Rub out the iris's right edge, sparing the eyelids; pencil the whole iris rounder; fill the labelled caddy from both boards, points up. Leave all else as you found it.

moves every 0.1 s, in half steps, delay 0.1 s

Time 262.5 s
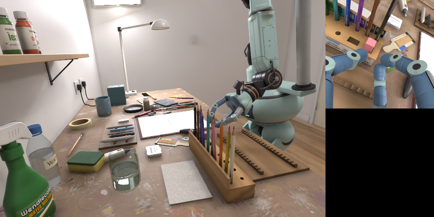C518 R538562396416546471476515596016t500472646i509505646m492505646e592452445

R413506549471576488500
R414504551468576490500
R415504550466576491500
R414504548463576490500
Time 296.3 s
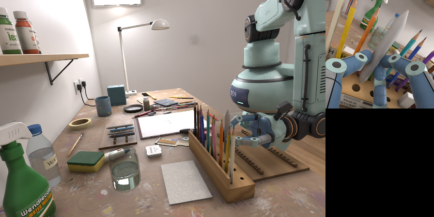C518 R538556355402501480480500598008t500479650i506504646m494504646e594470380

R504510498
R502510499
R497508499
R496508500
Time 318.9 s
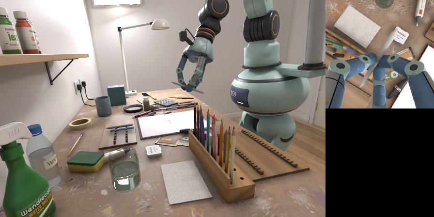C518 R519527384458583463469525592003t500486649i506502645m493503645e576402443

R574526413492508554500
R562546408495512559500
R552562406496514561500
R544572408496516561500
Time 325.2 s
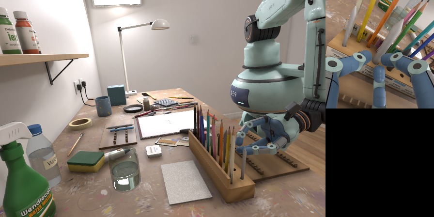C518 R547563357409532475474500597014t500479648i510505646m489506647e599461381

R470494618516494424500m501500500
R463496617515496422500
R448496611512496425500
R433496604511498431500
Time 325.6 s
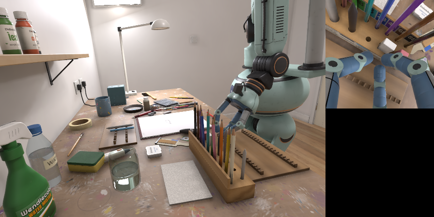C518 R540563382442578478471506596012t500481647i510506647m490506647e577431402

R418498593508502439500
R409500580505504450500
R399500570503508460500
R392502557502510470500
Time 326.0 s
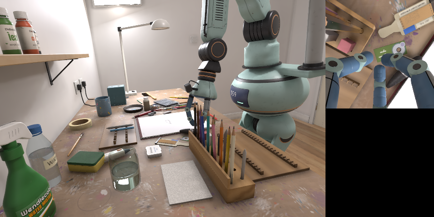C518 R523564402479596483476512596012t500481647i510506647m490506647e556421429

R389506548502508478500
R390506540503506485500
R388504537506502490500
R388506537507500492500
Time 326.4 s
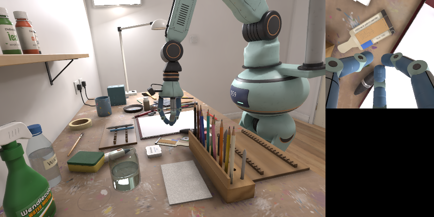C518 R499564412493599485484513598012t500481647i510506647m490506647e544427440

R390506536508498494500
R388506537511496494500
R387506535512496498500
R389504534515496499500
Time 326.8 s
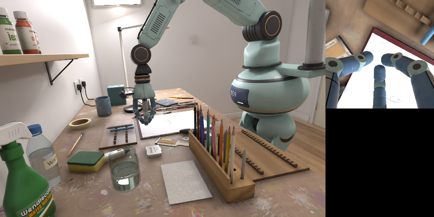C518 R475566420499600492482507598012t500481647i510506647m490506647e533439444

R397504532516496500500
R407504529514496504500
R432504518509498504500
R458502511506500503500
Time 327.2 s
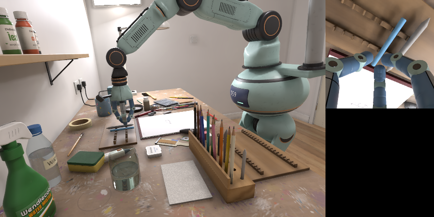C518 R453566428500600503479497598012t500481647i510506647m490506647e525456446

R480500506
R494500501
R499500498501500502500
hold
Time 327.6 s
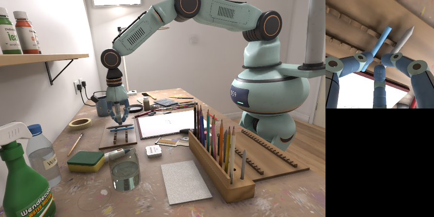C518 R449566429499600505480495598012t500481647i510506647m490506647e523462446

hold
R500510500
R500522500
R500532500
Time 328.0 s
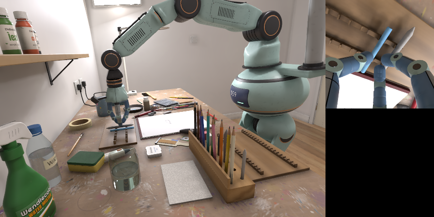C518 R450568429498600505480495598012t500481647i510506647m490506647e523462446

R500534500
R500528500
R500518500
hold
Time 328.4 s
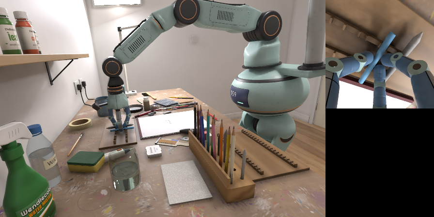C518 R449574429498600505480494598012t500481647i510506647m490506647e522467446

hold
hold
Rt500507500i496498499m505497499
hold
Rt500508499i496498498
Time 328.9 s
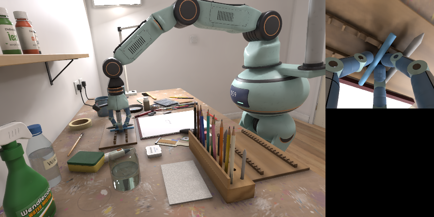C518 R449575429498600505480495598010t500482647i509505647m491505647e522468446

R500502500t500509498i494496497m506496497
R500502500t500510497i493494496m508494495
hold
Ri493492495m507493495
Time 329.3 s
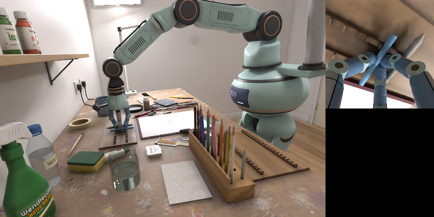C518 R450575429498600505480495598006t500485648i507505646m493505647e522468446

hold
Ri494491495m507492495
hold
hold
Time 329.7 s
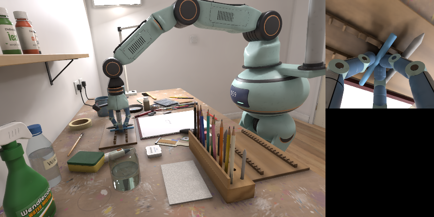C518 R450575429498600505480495598005t500484649i507504646m493504646e522468446

R500488500
R504474498
R521460493494504501500
R545454487486508503500
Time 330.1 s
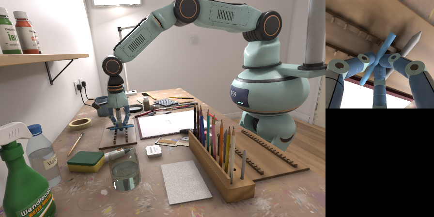C518 R450572429498600505480495598005t500484649i507503646m493504646e523465446

R573462479480512506500
R594474473476518510500
R606480469478522514500
R606480469482522517500
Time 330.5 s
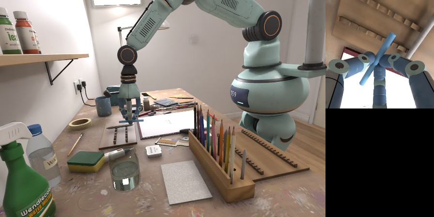C518 R464564424492599492489508599005t500484649i507503646m493504646e530443447

R607482468485522519500
R607482468491518521500
R610482469496514522500
R614482467500512525500
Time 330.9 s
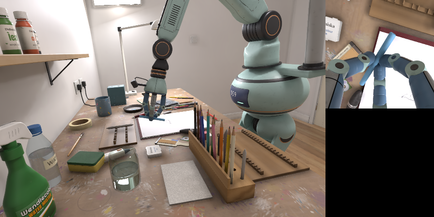C518 R487560416475595483502518598005t500484649i507503646m493504646e543425444

R609484467503506528500
R602486471506500528500
R602486471510494531500
R602484466512490535500
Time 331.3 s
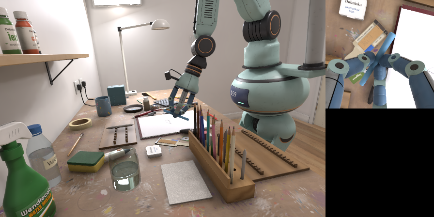C518 R511556409455588486504517598005t500484649i507503646m493504646e556417434

R596486455513486545500
R587490442511486555500
R568496428509490563500
R551500412505494572500
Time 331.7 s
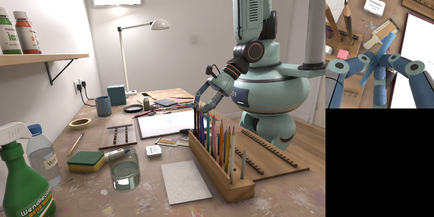C518 R531552400429570488491508599005t500484649i507503646m493504646e571422413

R534506402498498576500
R520510406495500571500
R504518418494500562500
R490522435494500548500
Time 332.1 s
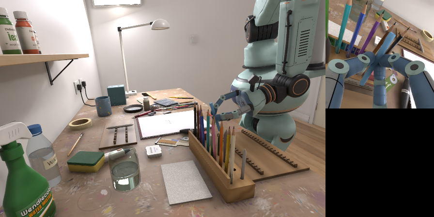C518 R538551380404524487487501599005t500484649i507503646m493504646e590450386

R479522461497500529500
R476520485
R485512497
R495506498
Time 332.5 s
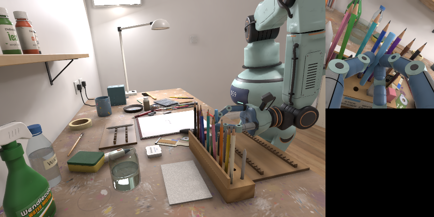C518 R535554371401501487487500599005t500484649i507503646m493504646e590468381

hold
hold
hold
R500504500497500499500
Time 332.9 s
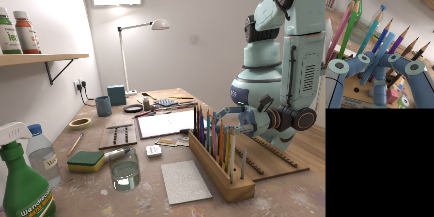C518 R534555371401501487487500599005t500484649i507503646m493504646e589468381

R502508499496500497500
R504512498496500497500
R504512500496500497500
R503512501496500497500
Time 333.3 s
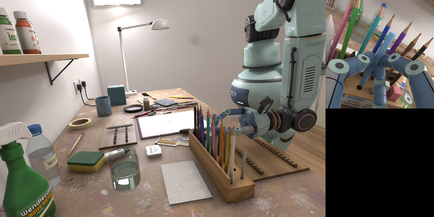C518 R535557371401502487487503599005t500484649i507503646m493504646e590469381

R500510500
R498508501499500498500
R496506500
R496504500
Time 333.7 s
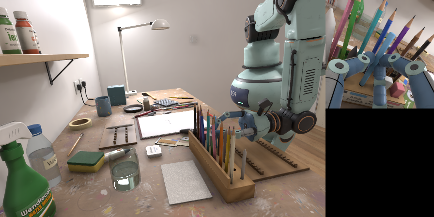C518 R535559371401503487487504599005t500484649i507503646m493504646e590471381

R496504500
R498506501
R500508500
R502510499
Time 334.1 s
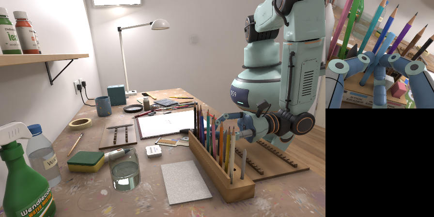C518 R534560371401503487487504599005t500484649i507503646m493504646e589472381

R501512502
R501512502
R500510500
R499510498
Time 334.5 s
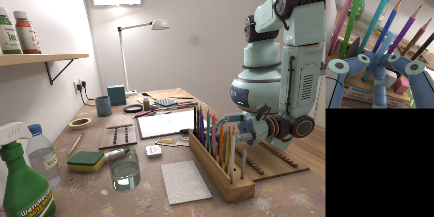C518 R534563371401503487487504599005t500484649i507503646m494504646e589474380

R500508500
hold
hold
Rt500507497i501501500m498501500
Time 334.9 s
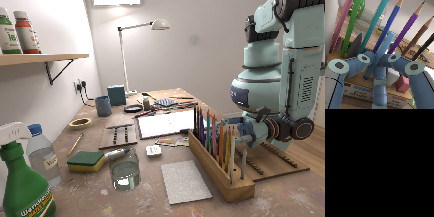C518 R534564371401503487487504599005t500484649i507503646m493504646e589476380

Rt500495499i504502500m496502500
Rm496502500
Rt500495499i505500500m495501500
Rt500494499i503500500m498500500
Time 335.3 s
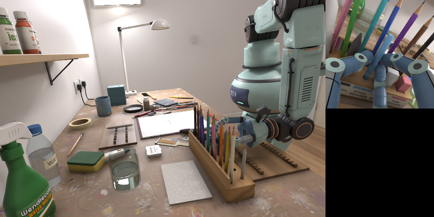C518 R534564371401503487487504599013t500480648i510505646m490506646e589476380

Rt500497499i500501500
Rt500500499m501500500
Rt500502500
Rt500502500i499500501
Rt500502500
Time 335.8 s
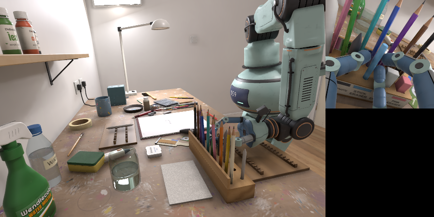C518 R534564371401503487487504599015t500478647i511506646m489506646e589476380

hold
Ri499500500
hold
R502500499
R514498501
R529496507501500497500
R536494521501502488500
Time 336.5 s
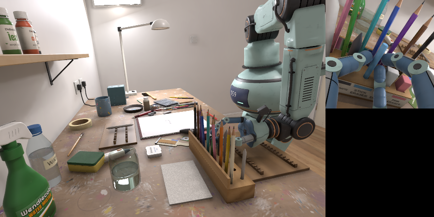C518 R536564371401503487487504599014t500479647i510506647m489506646e590475380

R531492538502502474500
R501492561504502452500
R463492583504506432500
R438494596502508422500
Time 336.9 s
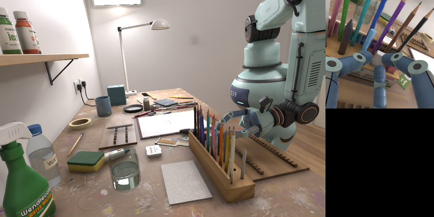C518 R541563379404523487488505599014t500479647i510506647m489506646e592462382

R428496595499510421500
R418496584494512426500
R407496572488514436500
R397498562485512447500
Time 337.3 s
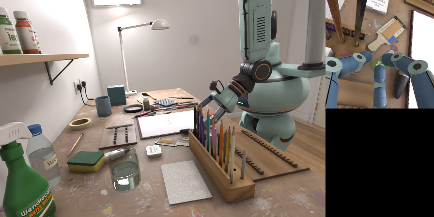C518 R526564399431572492499510600014t500479647i510506647m489506646e565432408

R391500551485510456500
R388502549488504461500
R390502545491496466500
R393502546496492471500
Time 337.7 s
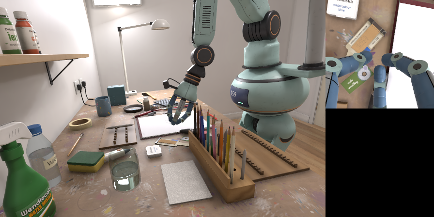C518 R503564412459590488511518598014t500479647i510506647m489506646e549424434

R396504547500488475500
R398504543504482478500
R395504540509476479500
R396504542515476481500
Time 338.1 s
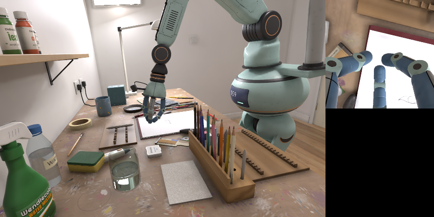C518 R480565422479597485505516599014t500479647i510506647m489506646e537431447

R396506544520476482500
R402504541522476486500
R410504535524480490500
R432502525520486496500
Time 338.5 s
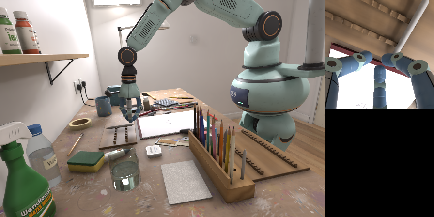C518 R458566432495600496487503599014t500479647i510506647m489506646e527449450

R458502515515492499500
R479500507
R492500502503498501500
hold
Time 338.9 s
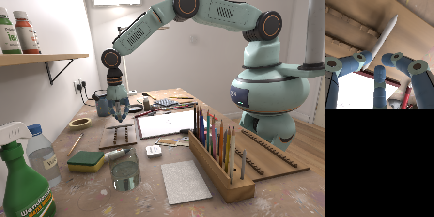C518 R448566437498600508480492598014t500479647i510506647m489506646e522462449

hold
hold
hold
R500510500
R500522500
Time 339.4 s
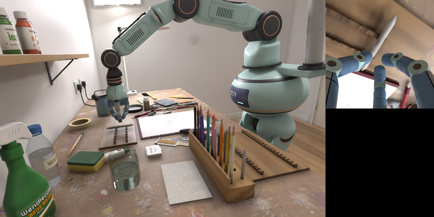C518 R448566437498600508480492598014t500479647i510506647m489506646e522462449

R500532500
R500534500
R502528499
R500516500
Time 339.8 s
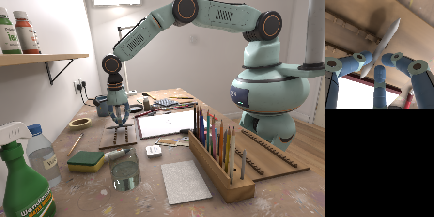C518 R448572437498600508480492598014t500479647i510506647m489506646e521466449

R500508500
hold
hold
Rt500505501i495497498m504497499
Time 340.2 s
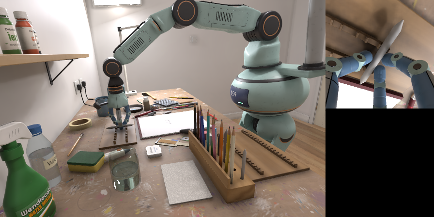C518 R448575437498600508480492598014t500479647i510506647m489506646e521468449

Rt500507500
Rt500508499m505497499
Rt500510498i496497499m504498500
Rt500510497i495495498
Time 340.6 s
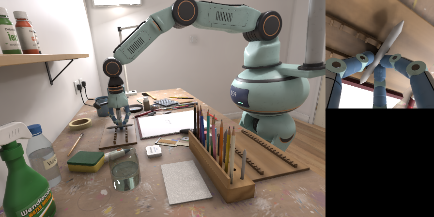C518 R448575437498600508480492598008t500482648i507505646m492505646e521468449

Rt500510497i495494498m504496499
Ri494492496m506494497
Ri494491495m507492495
Ri495491495m506492495
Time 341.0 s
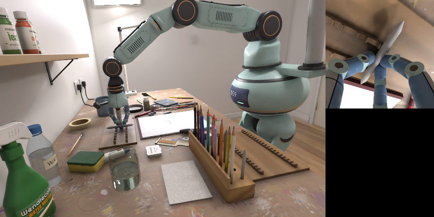C518 R448574436498600508480492598006t500483649i507505647m493505647e521467449

hold
hold
R500488500
R504474498498500501500
